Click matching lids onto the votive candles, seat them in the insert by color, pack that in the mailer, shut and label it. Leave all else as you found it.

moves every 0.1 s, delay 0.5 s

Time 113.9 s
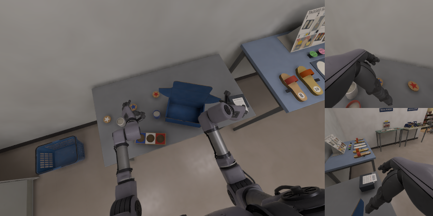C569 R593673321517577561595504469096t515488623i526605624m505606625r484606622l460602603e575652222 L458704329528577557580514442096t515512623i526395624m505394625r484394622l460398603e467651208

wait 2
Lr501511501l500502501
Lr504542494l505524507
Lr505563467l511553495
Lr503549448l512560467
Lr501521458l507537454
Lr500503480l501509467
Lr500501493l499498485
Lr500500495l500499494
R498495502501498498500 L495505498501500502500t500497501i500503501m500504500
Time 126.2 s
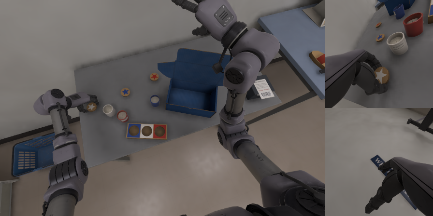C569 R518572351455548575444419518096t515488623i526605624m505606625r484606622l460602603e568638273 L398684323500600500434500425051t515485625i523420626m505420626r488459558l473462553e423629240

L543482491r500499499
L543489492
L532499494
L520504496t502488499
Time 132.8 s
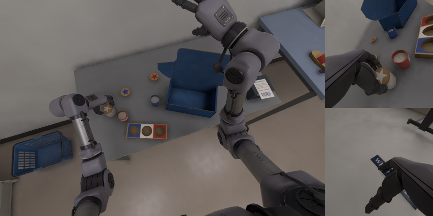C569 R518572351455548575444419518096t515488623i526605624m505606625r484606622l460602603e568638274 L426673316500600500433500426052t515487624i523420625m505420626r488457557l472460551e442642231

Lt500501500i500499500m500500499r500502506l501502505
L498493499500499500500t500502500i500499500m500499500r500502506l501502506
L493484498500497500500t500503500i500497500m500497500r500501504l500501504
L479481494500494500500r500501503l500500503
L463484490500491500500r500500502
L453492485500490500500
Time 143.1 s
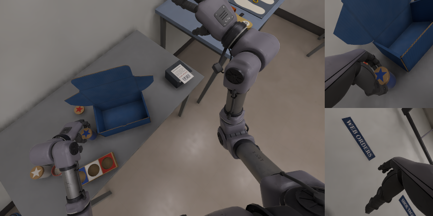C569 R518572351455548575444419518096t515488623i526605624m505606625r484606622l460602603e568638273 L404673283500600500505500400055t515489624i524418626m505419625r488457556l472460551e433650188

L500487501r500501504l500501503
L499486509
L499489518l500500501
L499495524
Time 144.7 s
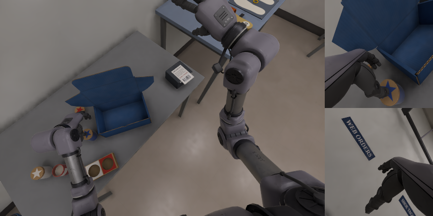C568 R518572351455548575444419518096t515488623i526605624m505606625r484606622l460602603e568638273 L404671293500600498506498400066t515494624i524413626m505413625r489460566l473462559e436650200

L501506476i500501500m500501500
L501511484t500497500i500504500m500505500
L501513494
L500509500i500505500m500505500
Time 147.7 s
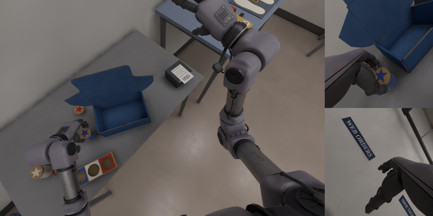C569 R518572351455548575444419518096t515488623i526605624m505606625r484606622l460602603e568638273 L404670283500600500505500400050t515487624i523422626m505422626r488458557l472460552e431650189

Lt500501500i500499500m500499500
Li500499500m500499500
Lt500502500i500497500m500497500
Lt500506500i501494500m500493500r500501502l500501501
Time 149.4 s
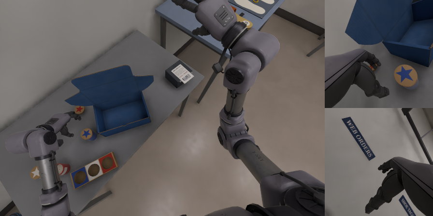C569 R518572351455548575444419518096t515488623i526605624m505606625r484606622l460602603e568638273 L387670294500600499483499402068t515495624i524412626m505412626r489460566l473463559e414642200

L501510521501507501500
L500509507500503501500
L500505503
hold
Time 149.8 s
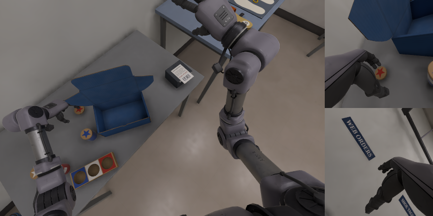C569 R518572351455548575444419518096t515488623i526605624m505606625r484606622l460602603e567638273 L381674314501600500461500408068t515495624i524412626m505412626r489460566l473463559e413633226

hold
hold
hold
hold
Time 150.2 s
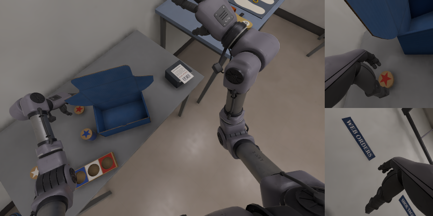C569 R518572351455548575444419518096t515488623i526605624m505606625r484606622l460602603e568638274 L381677319500600500455500411068t515495624i524412626m505412626r489460566l473463559e414628234

L500510499500501500500m500501500
L500520498t500493500i500503500m500504499r500500499l500500499
L500523499t500499500i500501500m500501500r500500501l500499500
L500518500t500497500i500503500m500504500r500500501l500500501
L500509501t500496500i500504500m500505500l500500501
L500504500t500496500
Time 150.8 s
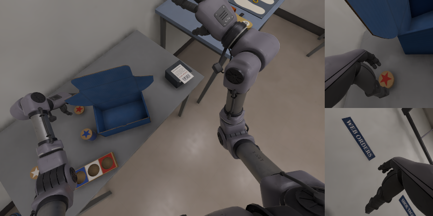C569 R518572351455548575444419518096t515488623i526605624m505606625r484606622l460602603e568638273 L381677320500600500455500411068t515495624i524412626m505412626r489460566l473463559e415628234

Lt500496500i500504500m500503500r500500499
Lt500493499i500504499m500504499l500500499
Lt501481497i499509499m500510498r500500497l500500497
Lt502468493i499515498m500516496r500500497
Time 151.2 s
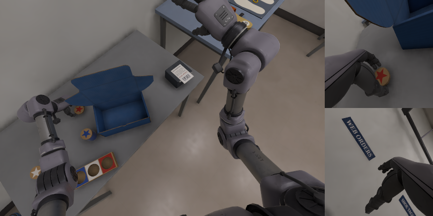C569 R518572351455548575444419518096t515488623i526605624m505606625r484606622l460602603e568638273 L381685319500600500454500411062t515491625i524415626m505415625r489460567l473462560e415628235

Lt502468492i499516498m500517496r500500497l500500497
Lt502471493r500500497l500500498
Lt502477495i499512498m500514497r500500497l500500498
Lt502482497i499509499m500511498r500500497l500500498
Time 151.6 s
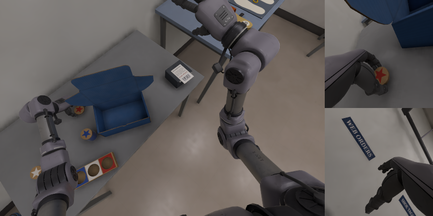C569 R518572351455548575444419518096t515488623i526605624m505606625r484606622l460602603e568638273 L381686319500600500454500411051t515486624i524420625m505420625r489460566l473462559e415628235

Lt502487499i499507500m500509499r500499497l500500498
Lt502490499i500505500m500507499r500499497l500499498
L499498499t501494500i500503500m500505500l500499498
L497489497501498500500t501495500i500502500m500503500r500499499l500499499
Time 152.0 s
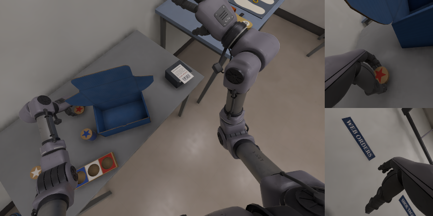C569 R518572351455548575444419518096t515488623i526605624m505606625r484606622l460602603e568638273 L381686319500600500454500411048t514484624i523421625m505421625r489460562l473462556e415628235

L492480491501494500500m500503499r500499501l500499500
L481478479500489500500t500491499m500504499
L471481467499485500500t500489499i500504500m500505499
L465482461500483500500t500487498i500505499m500506498r500500499l500499499
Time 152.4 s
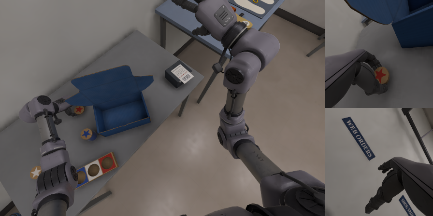C569 R518572351455548575444419518096t515488623i526605624m505606625r484606622l460602603e568638273 L381686319500600500454500411050t515486625i523421626m505421625r488459558l473462553e415628235

L465483460500482500500m500507498r500499498
L466484462500482500500t501489498
L467485464500483499500t501489499l500500499
L473488470500486499500
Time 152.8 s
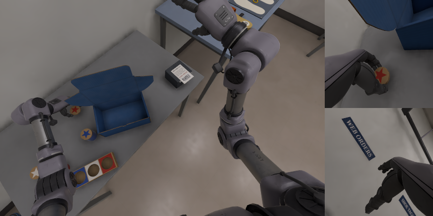C569 R518572351455548575444419518096t515488623i526605624m505606625r484606622l460602603e568638273 L376678314500600500464500407051t515486625i523421626m505421626r488458558l472461553e411632224

L481491479500490500500
L490495489500494500500
hold
hold
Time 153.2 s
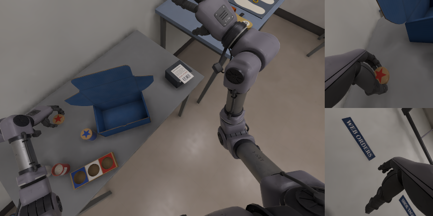C569 R518572351454548575444419518096t515488623i526605624m505606625r484606622l460602603e568638274 L362671298500600500489500401050t515486624i523421625m505421625r488457557l472460552e401632205

hold
B497500499
B487498495
B473496490
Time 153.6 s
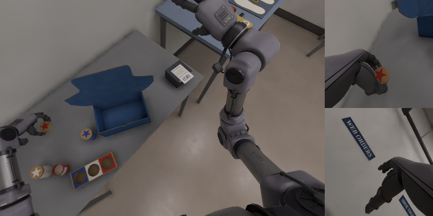C569 R518572351455548575444419518096t515488623i526605624m505606625r484606622l460602603e568638274 L355668290500600500502500400050t515486624i523421625m505421625r488457556l472460551e397629198

B459493484
B448492480
B440490477
B437490476
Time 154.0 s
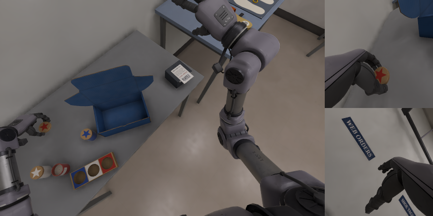C568 R518572351455548575444419518096t515488623i526605624m505606625r484606622l460602603e568638273 L355668290500600501502501400050t515486624i523421625m505421625r488457556l472460551e397630198

B436490476
B440491477
B447492479
B457493483
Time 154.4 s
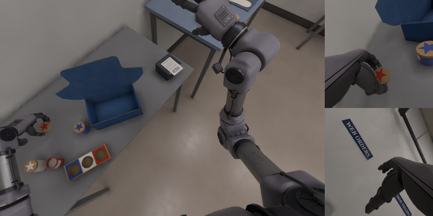C569 R518572351455548575444419518096t515488623i526605624m505606625r484606622l460602603e568638273 L355668290500600500502500400050t515486624i523421625m505421625r488457556l472460551e397630198

B470495489
B486498495
hold
hold
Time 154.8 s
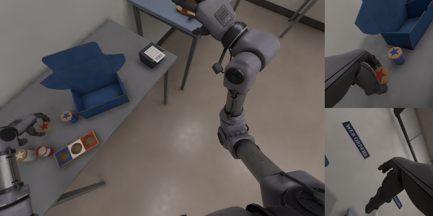C569 R518572350455548575444419518096t515488623i526605624m505606625r484606622l460602603e568638274 L355668290500600500502500400050t515486624i523421625m505421625r488457556l472460551e397629199

hold
Lt500488499r500500499
hold
L500500500
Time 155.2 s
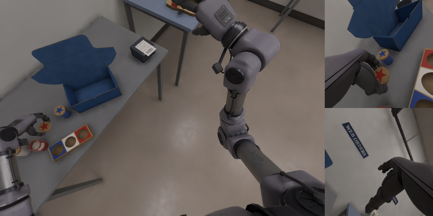C569 R518572351455548575444419518096t515488623i526605624m505606625r484606622l460602603e568638274 L355668290500600500502500400050t515486624i523421625m505421625r488457556l472460551e397629198

hold
hold
L496499492500495500500
L491497483500490500500
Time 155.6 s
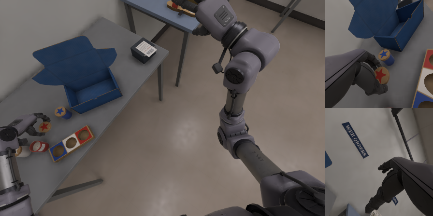C569 R518572351455548575444419518096t515488623i526605624m505606625r484606622l460602603e568638274 L355668290500600500502500400050t515486625i523421625m505421625r488457556l472460551e397629198

L486496471500484500500
L483496466500481500500
L482496463500480500500
L482496464500481500500
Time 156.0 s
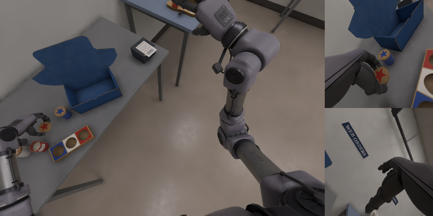C569 R518572351455548575444419518096t515488623i526605624m505606625r484606622l460602603e568638273 L355668289500600500504500400050t515486625i523421625m505421625r488457556l472460551e397629197

L487501473500485500500
L492507484500490500500
L498507494500495500500
L499504498
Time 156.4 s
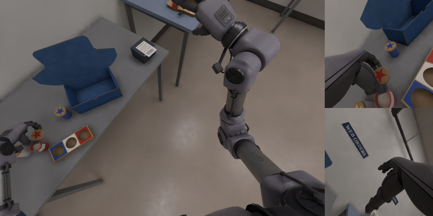C569 R518572351454548575444419518096t515488623i526605624m505606625r484606622l460602603e568638274 L348666276500600500529500404050t515486625i523421625m505421625r488457555l472460551e391623180

L499501499
hold
hold
hold
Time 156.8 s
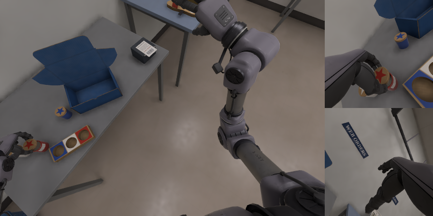C569 R518572351455548575444419518096t515488623i526605624m505606625r484606622l460602603e568638273 L344668268500600500544500410050t515486625i523421625m505421625r488457555l472460551e389619171

L500506501
L499513501t501492499i500503500m500505499
L499516501t500497500i500501500m500502500
L500514500t500501500i500499500m500499500
L500508500
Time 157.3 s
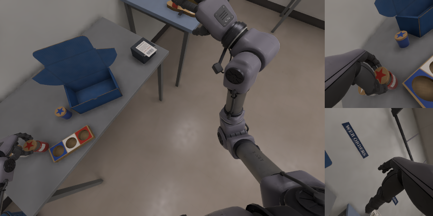C569 R518572351455548575444419518096t515488623i526605624m505606625r484606622l460602603e568638273 L344668268500600500544500410050t515486625i523421625m505421625r488457555l472460551e389619171

Lt500501500i500499500m500499500
Li500499500m500499500
Lt500503500i500497500m500497500
Lt500506500i501494500m500494500r500501503l500501502
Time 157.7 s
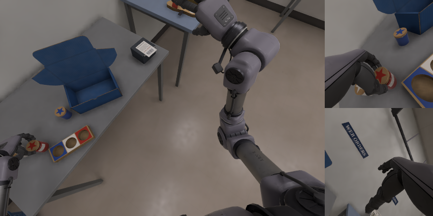C569 R518572351455548575444419518096t515488623i526605624m505606625r484606622l460602603e568638273 L344674268500600500544500410052t515487625i523420625m505421625r488457555l472460551e392623173

Lm500494500r500503506l500502505
Lr500503507l501502505
L500499500r500501506l500501505
L500493500i500499500r500500504l500500504
L499486502r500500503
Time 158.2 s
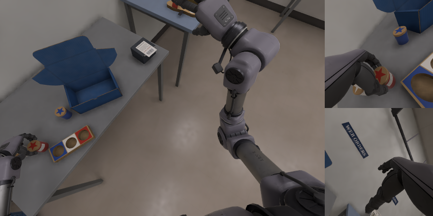C569 R518572351455548575444419518096t515488623i526605624m505606625r484606622l460602603e568638273 L344674268500600500544500410059t515491625i524416625m505417625r488457556l472460551e392623174

L495485509
L492489517
L491495522
L491500521
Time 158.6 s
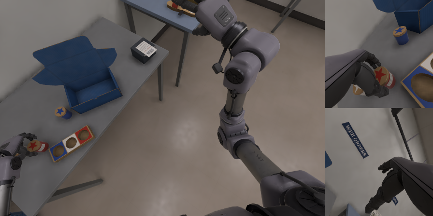C569 R518572351455548575444419518096t515488623i526605624m505606625r484606622l460602603e568638273 L344673268500600500544500410066t514494625i524413625m505413625r489460564l473462558e392623173

L494505513
L498509505
L503515498
L505519495
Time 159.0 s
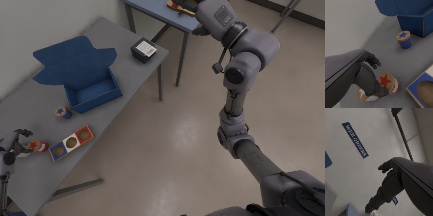C569 R518572351455548575444419518096t515488623i526605624m505606625r484606622l460602603e568638273 L341669274500600500544500410066t514494625i524413625m505413625r489460566l473462559e392624181

L506519494t501498500
L506517494500499499500t501497500
L504505496
L502494497t501498501
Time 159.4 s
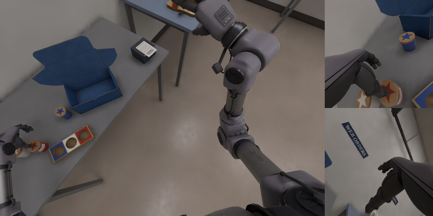C569 R518572351455548575444419518096t515488623i526605624m505606625r484606622l460602603e568638273 L340671277500600500544500410068t515495624i524413625m505413625r489460566l473462559e394627187

L504491491
L505493484
L509501478501500501500t500501500
L511507479t500499500i500502500m500502500
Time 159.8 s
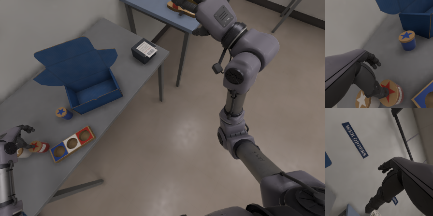C569 R518572351455548575444419518096t515488623i526605624m505606625r484606622l460602603e568638273 L340671277501600498544497410065t514493624i524413625m505413625r489460566l473462559e394627187

L508511487t500496500i499506500m500505500
L503512495m500505500
L500509500t500496500i500505500m500505500
Lt500496500
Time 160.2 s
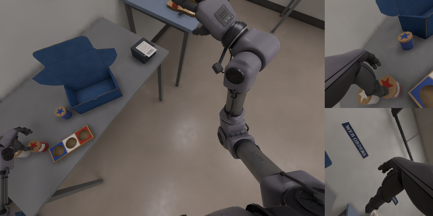C569 R518572351454548575444419518096t515488623i526605624m505606625r484606622l460602603e568638274 L342669271500600500544500410065t515493625i524413625m505413625r489460566l473462559e391623178

Li500502500
Lt500489499i500506500m500505499r500500498l500500498
Lt501476496i499512499m500511498r500500497
L500499500t502467492i499517498m500516496r500500497l500500497
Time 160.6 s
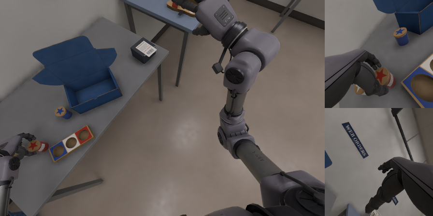C569 R518572351455548575444419518096t515488623i526605624m505606625r484606622l460602603e568638273 L344673268500600500544500410056t515489625i524419625m505418625r489460566l473462559e392623173

L500494500t502473494i499514498m500513497r500500497
L500490500t503475495i499515498m500514497r500500497l500500498
L499490500t502481497i499512498m500511498r500500497l500500498
L500494500t502486498i499509499m500509499r500500497l500500498
L500497500t501490499i499507499m500507499r500499497l500499498
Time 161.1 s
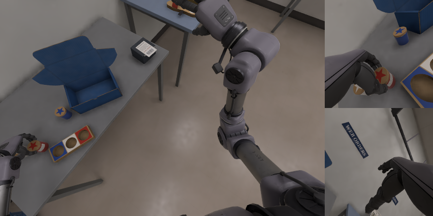C569 R518572351455548575444419518096t515488623i526605624m505606625r484606622l460602603e568638273 L344673268500600500544500410049t515485624i523421625m505420625r489460563l473462557e392623173

Lt501492499i500505499m500505499l500499498
Lt501494499i500504499m500504499r500499499
Lt501495500i500503500m500503500r500499500
L501498501t501490499i500505500m500504499r500500502l500500501
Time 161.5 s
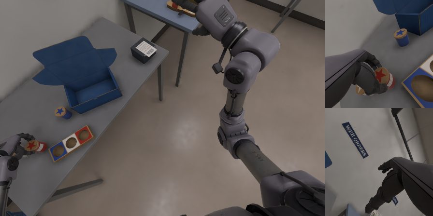C569 R518572351455548575444419518096t515488623i526605624m505606625r484606622l460602603e568638273 L344670268500600500544500410049t515485625i523422626m505421625r489460560l473462555e390621172

L508490504t501478497i499510499m500510498
L517482508t502466491i499517497m500516495r500500501
L530479513t503462489i498519496m500519494r500499499l500499499
L542481516r500499498l500499498
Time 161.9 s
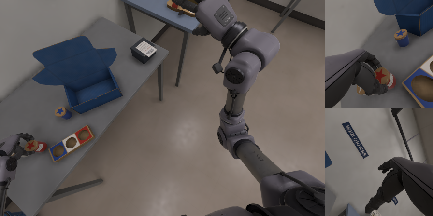C569 R518572351455548575444419518096t515488623i526605624m505606625r484606622l460602603e568638273 L344670268500600500544500410051t515487624i523422625m505421625r488459557l473461553e390620172

L551487517t504466491m500518495r500499498
L555493516t503470493i499517497m500517496r500499498
L556498515t503474494i499515497m500514496l500500499
L555501515t502478496i499513498m500512497
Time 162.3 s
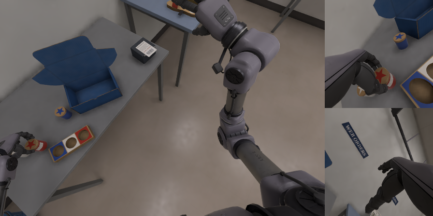C569 R518572351455548575444419518096t515488623i526605624m505606625r484606622l460602603e568638273 L349665270500600500544500410048t515485624i523422626m505421625r488459559l473461553e391621172

L555503514t502481497i499511499m500511498
L552504512t502483498i499510499m500510498
L540506509i499509499m500509498
L525507506t502480496i499510498m500510497
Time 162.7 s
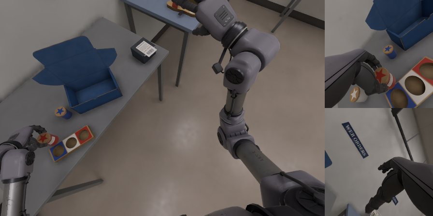C569 R518572351455548575444419518096t515488623i526605624m505606625r484606622l460602603e568638273 L369661277500600500545500410048t515485625i523422626m505421626r488457556l472460552e404635179

L512506503t502477496i499511498
L504503501t502476495i499512498m500511497
Lt502472494i499514498m500513497
L500500500t502471493i499514497m500514496
